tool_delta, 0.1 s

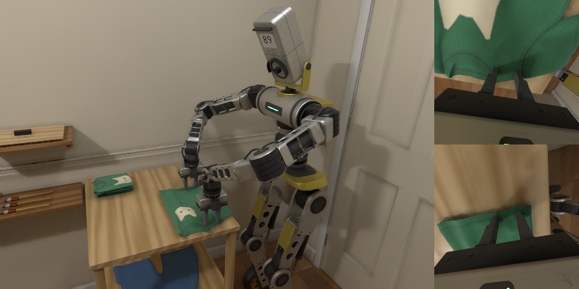R -110 689 1214, -5 99 12, 91 0 40, 36. L -5 690 947, 1 100 0, 92 -1 40, 35. Base. Camera 1488, 1 36 93, 100 -2 0

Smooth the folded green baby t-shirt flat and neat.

R500500501500501500500 L500500502500500500500 B500500500
